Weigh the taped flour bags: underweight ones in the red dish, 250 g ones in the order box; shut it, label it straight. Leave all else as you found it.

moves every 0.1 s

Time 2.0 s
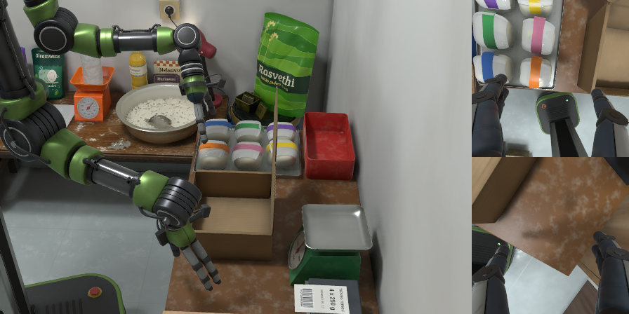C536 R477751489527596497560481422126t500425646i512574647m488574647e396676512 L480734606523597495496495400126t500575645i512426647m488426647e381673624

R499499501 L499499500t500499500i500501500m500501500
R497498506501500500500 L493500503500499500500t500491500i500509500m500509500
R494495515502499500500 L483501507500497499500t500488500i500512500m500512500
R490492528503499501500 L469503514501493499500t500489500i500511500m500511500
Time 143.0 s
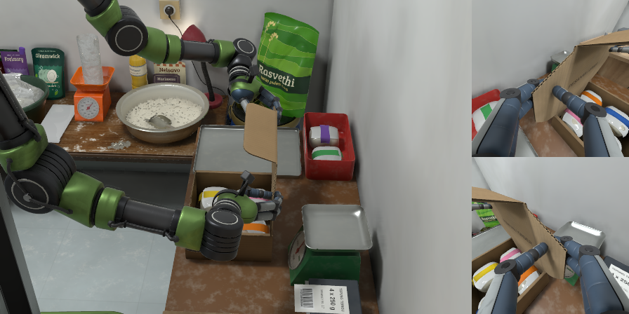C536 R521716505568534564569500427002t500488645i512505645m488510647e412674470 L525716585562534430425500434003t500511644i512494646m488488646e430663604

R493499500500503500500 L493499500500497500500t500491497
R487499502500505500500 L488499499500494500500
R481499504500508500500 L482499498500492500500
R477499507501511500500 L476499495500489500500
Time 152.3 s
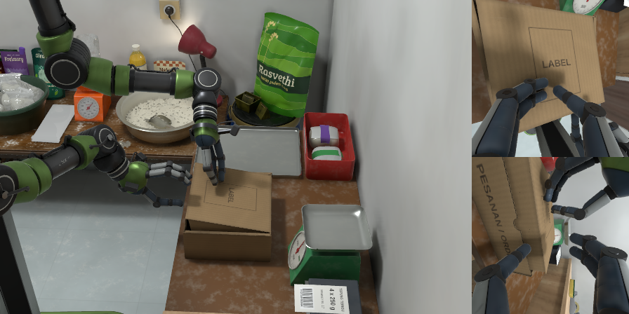C536 R466738539595531497531405499060t500461646i512538647m488538647e384677467 L488741555518591462477466409007t500513646i512488646m488488647e398676585

R475491490 L495521500
R479490486 L496521500m500494501
R485491485 L498517500
R490492487 L498513500m500496501
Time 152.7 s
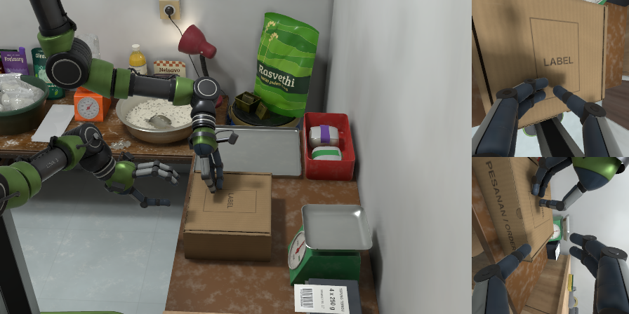C536 R460736535595531497531405499060t500461645i512538647m488538647e382676460 L486748555518591462478466409008t500513646i512488646m488486647e398676585

R494495491 L499508500
hold
Lm500497502
hold
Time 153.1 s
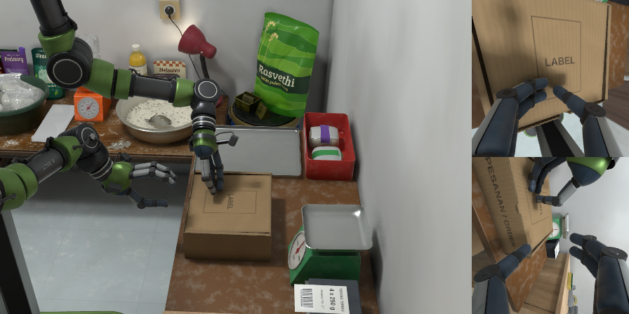C536 R459735533595531497531405499060t500461645i512538647m488538647e382676458 L487749555518591462478466409007t500513646i512488646m488488646e399676585

hold
hold
R500502488500501499500t500508500i500491500m500491500 L499490498
R501504475500501498500t500512500i500488500m500488500 L503478499500499501500m500495503
R503508458500501496500t500512500i500488500m500488500 L519468502499496504500
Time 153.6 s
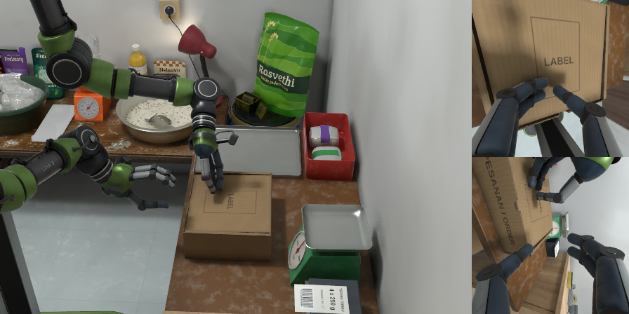C536 R459735531595530496530405499048t500467645i512532647m488532647e381675456 L487747555518591462478466409009t500513646i512488646m488485648e398676585

R507511446500500494500t500512500i500487500m500487500 L535465505499491508500m500502499
R514514439499500494500t500512500i500487500m500488500 L551471508498487511500m500504498
R521516437499500494500t500503499i500497499m500497499 L557479509498486513500
R530516440500500494500t500507498i500494498m500494498 L552486509498487512500
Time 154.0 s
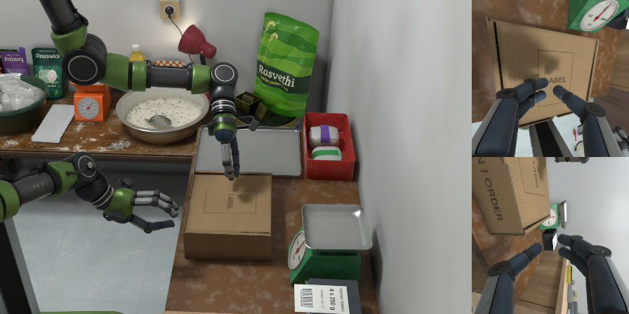C536 R463739513597525496525403499022t500480645i512519647m488519647e372673449 L500738557513592462492463407008t500513646i512488646m488487647e411674586

R536516443500500494500t500501500i500499500m500499500 L540490508498490509500
R543516449500501495500t500505499i500495499m500495499 L523494505499493505500
R548515454499501496500t500507498i500493499m500493499
R553514458500501496500t500501501i500498501m500499501 L502498501
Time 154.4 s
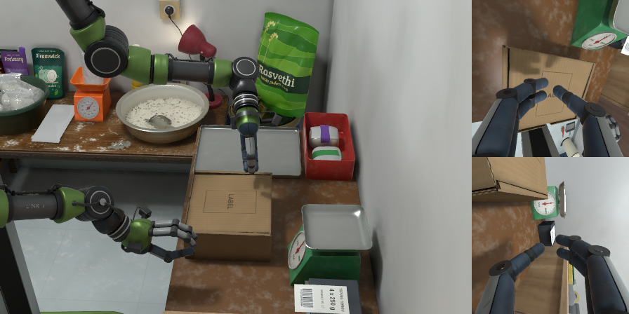C536 R477745496598520496519402499015t500484644i512516646m488515646e363673457 L510735559508592462504461408008t500513646i512488646m488488647e421670588

R557514460500500496500t500501500i500499500m500499500
R559514460500500496500t500497502i500502501m500502501 L500499500500500500500
R561514460499501496500
R561514462
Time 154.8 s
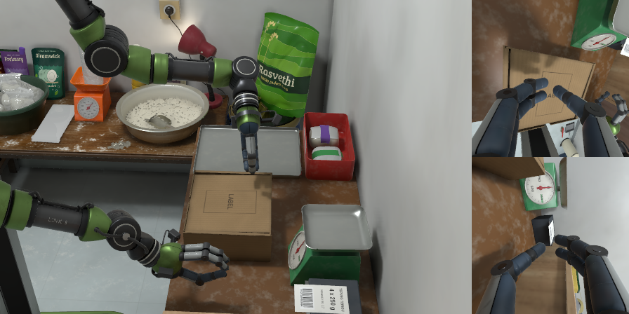C536 R495750483599515496515401499014t500484645i512515646m488515646e372676470 L511735559509592462504461408008t500513646i512488646m488488647e422670588

R561514464500501497500
R561513471500501498500
R559511478
R550509487
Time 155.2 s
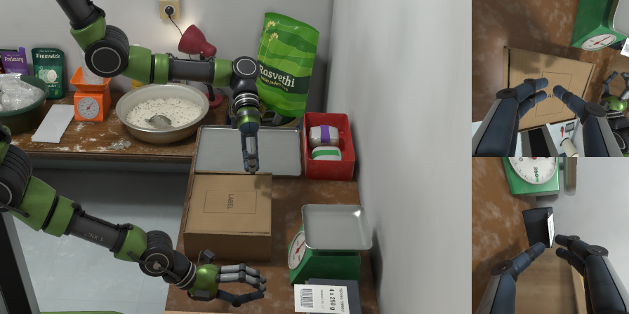C536 R515754474599512495512401499015t500483645i512515646m488515646e394677474 L511735559508592462504461408008t500513646i512488646m488488647e422670588

R539506493
R523503497
hold
hold
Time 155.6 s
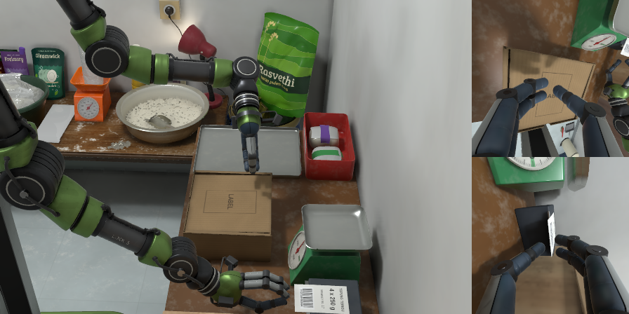C536 R526756472599512495512401499015t500483645i512515646m488515646e406675474 L511735559508592462504461408008t500513646i512488646m488488647e422670588

hold
hold
hold
hold
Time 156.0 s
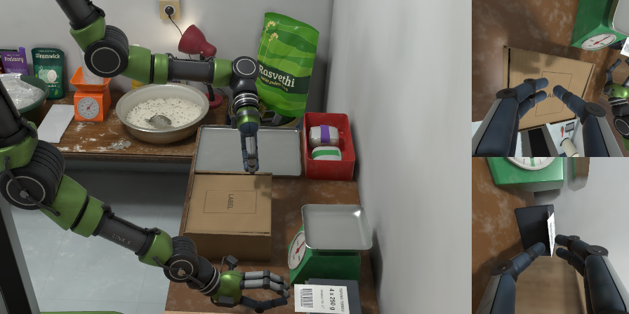C536 R525756472599512495512401499015t500483645i512515646m488515646e407675474 L511735559508592462504461408008t500513646i512488646m488488647e422670588

R500500500
hold
hold
hold
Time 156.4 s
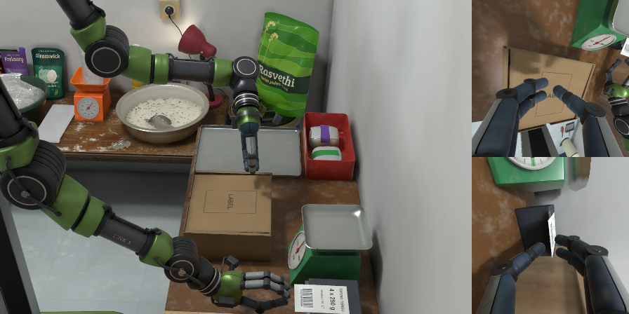C536 R526756472599512495512401499015t500483645i512515646m488515646e407675474 L511735559508592462504461408008t500513646i512488646m488488647e422670588

R507499500
R515499500
R521498499
R520499499
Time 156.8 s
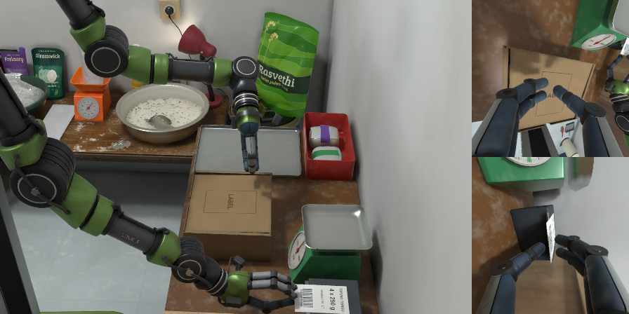C536 R530756472599512494512401499015t500483645i512515646m488515646e412674474 L511735559508592462504461408008t500513646i512488646m488488647e422670588

R514499499
hold
hold
hold
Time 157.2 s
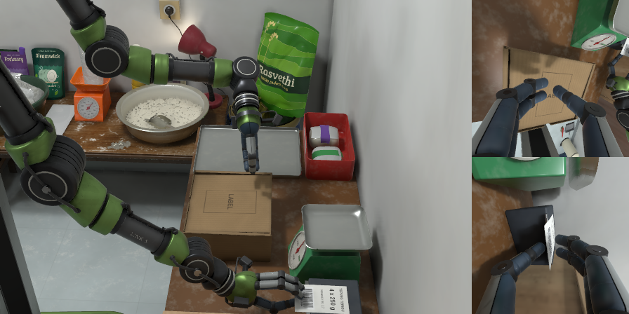C536 R533756472599512495512401499015t500483645i512515646m488515646e417673474 L511735559508592462504461408008t500513646i512488646m488488647e421670588

hold
hold
Rt500505500i500495500m500495500
hold
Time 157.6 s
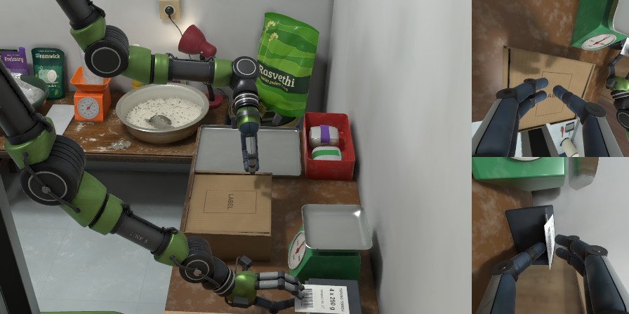C536 R533756472599512495512401499012t500485645i512514647m488514647e417673474 L511735559508592462504461408008t500513646i512488646m488488647e422670588

Rt500505500
Rt500505500i500495500m500495500
Rt500505500i500495500m500495500
Rt500505500i500495500m500495500
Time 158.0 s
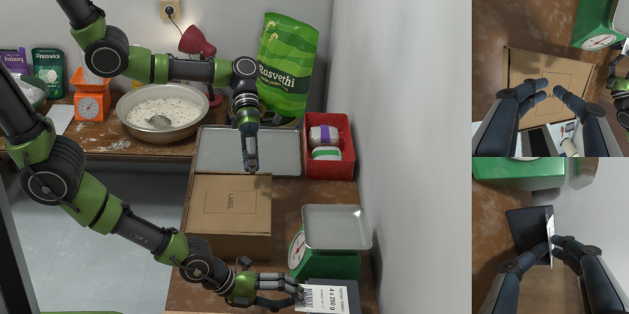C536 R533756472599512495512401499000t500491645i512508647m488508647e417673474 L511735559508592462504461408008t500513646i512488646m488488647e422670588

Rt500505500i500495500m500495500
Rt500505497i500496498m500496498
Rt500513493i500490495m500490495
Rt500520488i500485491m500485491
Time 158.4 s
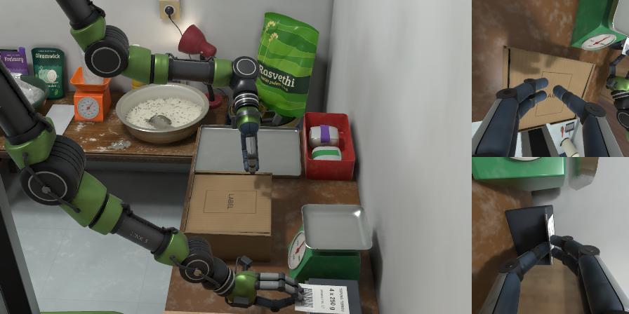C536 R533756472599512495512401499000t500493645i512507646m488507646e417673474 L511735559508592462504461408008t500513646i512488646m488488647e422670588

R498493500500500501500i500485492m500485492
R496482500500500503500
R494470501500500505500
R490459503500500506500m500485493
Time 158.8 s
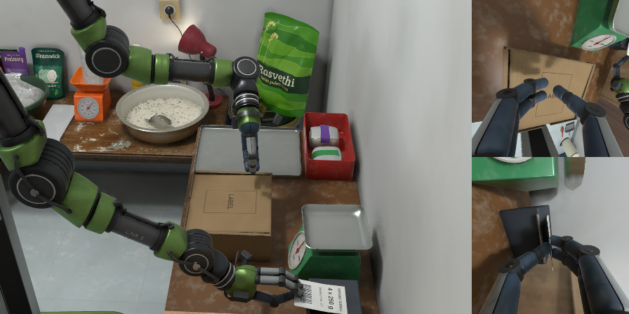C536 R533751472599516494516401499000t500494644i512506646m488506646e411674474 L511735559508592462504461408008t500513646i512488646m488488647e421670588

R484454507500500506500
R473455514500501506500
R462460522500502506500i500485493
R452467529499503504500
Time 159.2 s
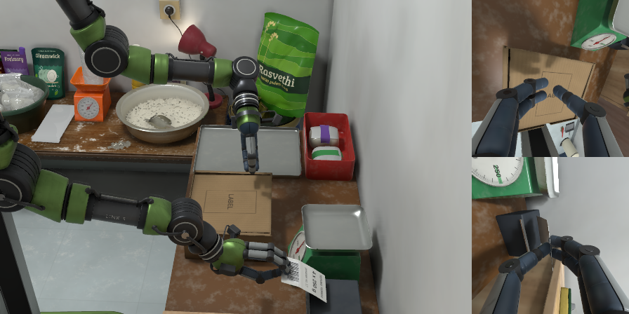C536 R524737476597524493524403499000t500494644i512506646m488506646e395677474 L511735559508592462504461408008t500513646i512488646m488488647e422670588

R447474536499503503500
R446479542499502502500
R451482549
R457485555500500501500
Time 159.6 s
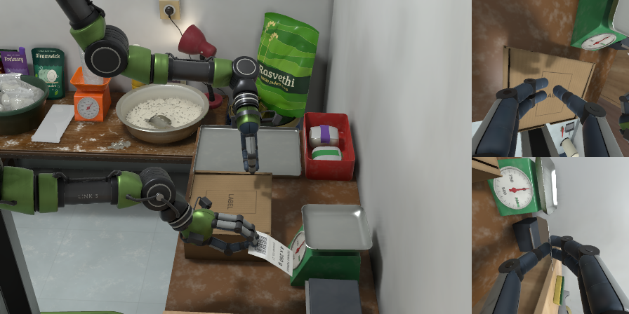C536 R507730490596527491527404500000t500494644i512506646m488506646e379677471 L511735559508592462504461408008t500513646i512488646m488488647e422670588

R465489561500499501500
R471493565501498502500
R477497569
R481499571501498501500
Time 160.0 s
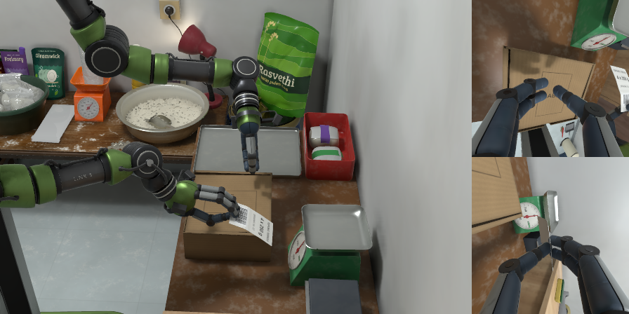C536 R498728511595529492529404499000t500494644i512506646m488506646e379677468 L511735559508592462504461408008t500513646i512488646m488488647e422670588

R484500572501498501500
R486500573501497502500
R487502571501497502500
R486505569501497503500
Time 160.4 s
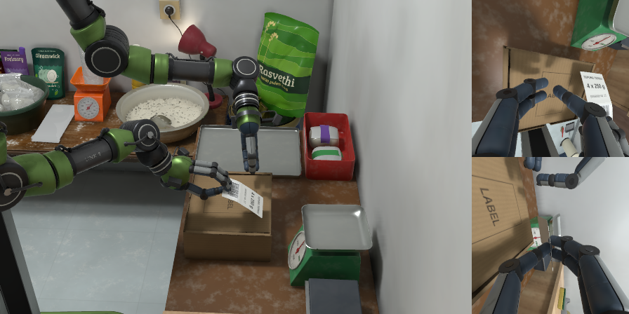C536 R494729534595530494530405499000t500494644i512506646m488506646e387677473 L511735559508592462504461408008t500513646i512488646m488488647e422670588

R487513557502498506500
R489522539502498509500
R491528522502499513500
R490528509501499515500
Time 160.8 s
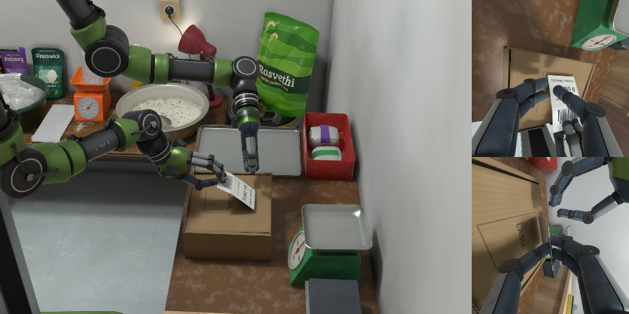C536 R490736547592539496539408498000t500494644i512506646m488506646e394677482 L511735559508592462504461408008t500513646i512488646m488488647e422670588

R490523503501500515500
R490519500501500513500
R492514500501500510500t500517491
hold
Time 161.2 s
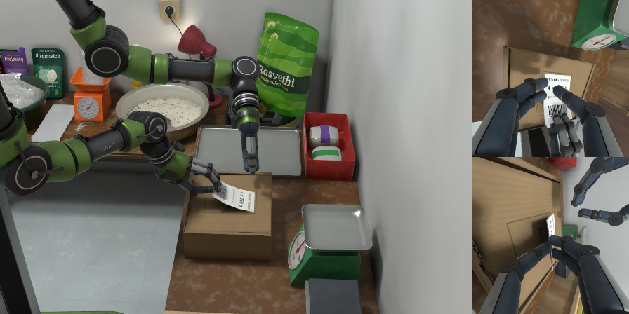C536 R487743547586552496552414498000t500494644i512506646m488506646e396676484 L511735559508592462504461408008t500513646i512488646m488488647e422670588

hold
hold
hold
hold
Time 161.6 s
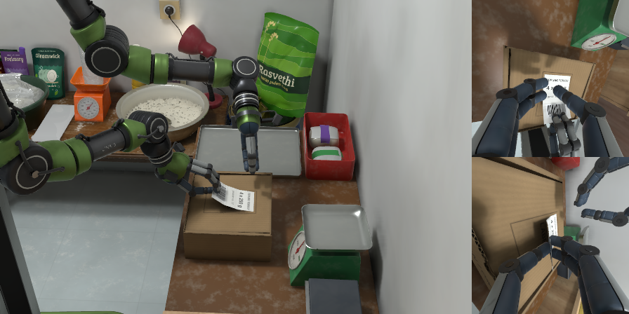C536 R487743547585553496553415498000t500494644i512506646m488506646e396676484 L511735559508592462504461408008t500513646i512488646m488488647e422670588

hold
R499499499
R499499498
hold
hold
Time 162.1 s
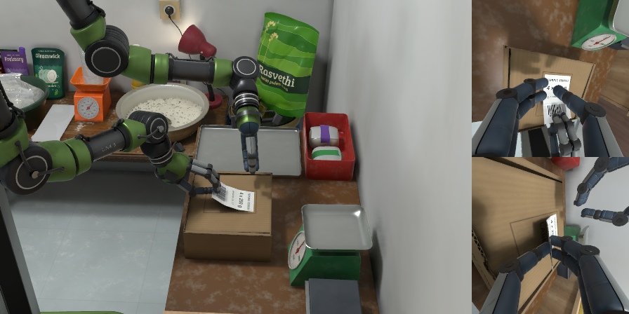C536 R487743547585553496553415498000t500494644i512506646m488506646e396676484 L511735559508592462504461408008t500513646i512488646m488488647e422670588

hold
hold
R499500499500500504500 L499503493
R499500499500499508500 L498506486
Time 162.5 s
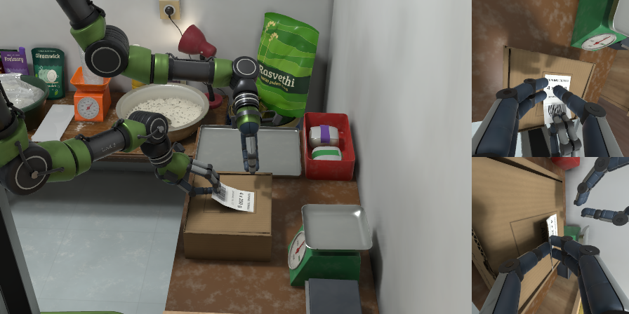C536 R487743547584554496554416498000t500494644i512506646m488506646e396676484 L511735559508592462504461408008t500513646i512488646m488488647e422670588

R500501498501499513500 L498511477
R500502498501499517500 L497515471
R501503499501499520500 L497519468
R501504499501500520500 L497522470
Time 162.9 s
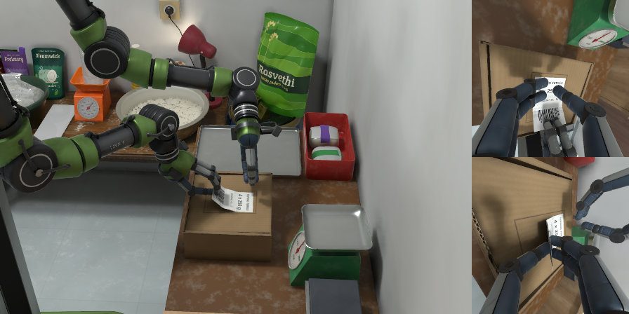C536 R487744546574567497567426498000t500494644i512506646m488506646e399676486 L510740551508592462504461408008t500513646i512488646m488488647e422669585

R501504500501500517500 L497522476
R500503500501500513500 L497521484
L495517491
L493514496
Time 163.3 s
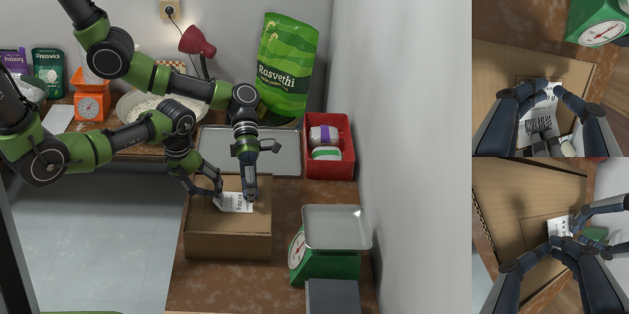C536 R487746546563578498578437497000t500494644i512506646m488506646e404675489 L510747545508592462504461408008t500513646i512488646m488488647e425668583

L488510499
L483508500
L479507500
L479507500i500498501
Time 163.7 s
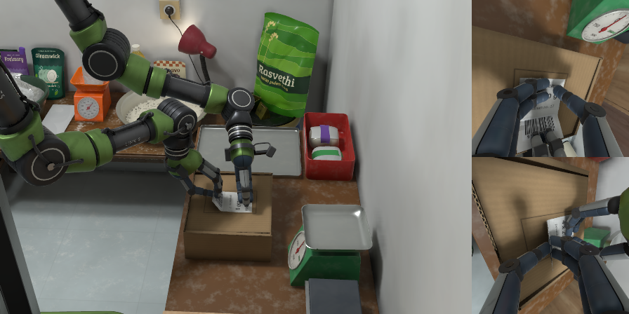C536 R487746546562579498579438497000t500494644i512506646m488506646e404674489 L506749544509592462504461408004t500513646i512491645m488492645e421670583

L484507500i500496502m500495503
L489506500m500493503
Li500493503m500491504
Lm500489505
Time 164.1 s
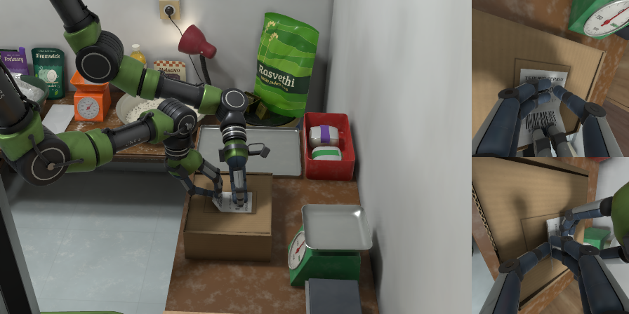C536 R487746546562579498579438497000t500494644i512506646m488506646e404674489 L503750544509592462504461408002t500513646i512493645m488494644e418671583

Li500491504m500488505
Li500490504m500487505
Li500489504m500486506
Rt500512494i500488494m500488494 Li500489504m500485506
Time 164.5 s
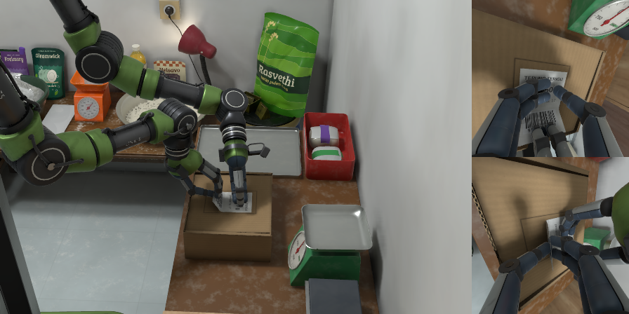C536 R487746546562579498579438497000t500494644i512506646m488506646e404674489 L503750544509592462504461408003t500513646i512492645m488494644e418671583

Rt500504498i500496498m500496498 Li500488504m500484506
Rt500499500i500501500m500501500 Li500487505m500483506
Rt500498500i500502500m500502500 Lm500482506
Rt500497500i500504500m500504500 Li500486505m500481506
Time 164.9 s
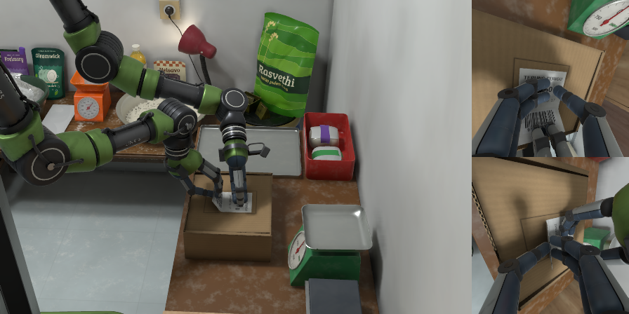C536 R487746546562579498579438497000t500492644i512507646m488507646e404674489 L503749544509592461504461408004t500513646i512491646m488493645e418671583

Rt500496500i500505500m500504500 Lm500480506
Rt500492500i500507500m500508500 Li500485504m500479506
Rt500491501i500506501m500507501 Lm500478506
Rt500491501i500505501 Li500485504m500478506
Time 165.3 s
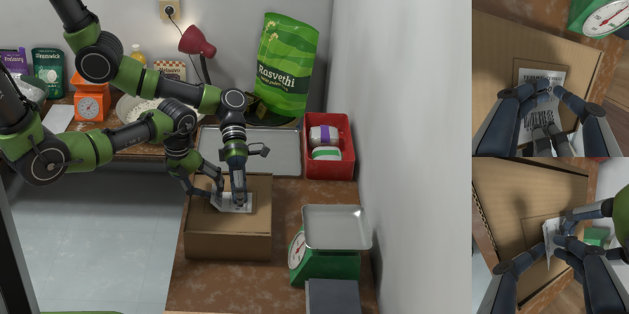C536 R487746546562579498579438497011t500485645i512513646m488513646e404674489 L503749544509592461504461408005t500513646i512490646m488492645e418671583

Rt500493501 Li500485505m500477506
Li500485505m500477506
Li500484505m500476506
R498500500 Lm500476506
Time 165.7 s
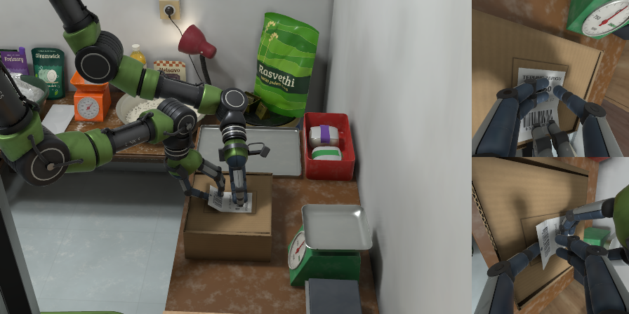C536 R487746546562579498579438497020t500478645i512516647m488516647e404674489 L503749544509592461504461408005t500513646i512489646m488491645e418671583

R496500500t500501501 Lm500475506
R495500500 Lm500475506
R495499500t500503500 Li500484505m500474506
R495499500 Li500483505
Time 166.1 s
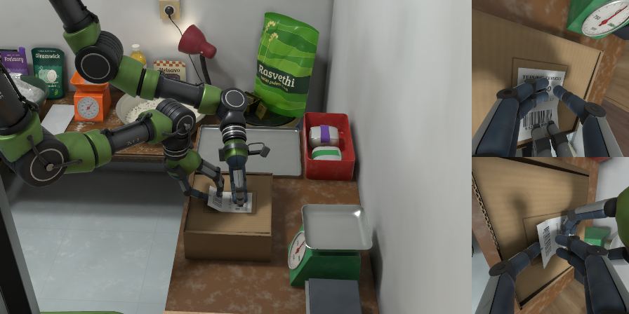C536 R486746546562578498578438497019t500480646i512516647m488516647e404675489 L503749544509592461504461408006t500513646i512489646m488491646e418671583

R495499500t500503499 Lm500473506
R494498500 Lm500473506
R494498500t500502499 Lm500472506
R493498500
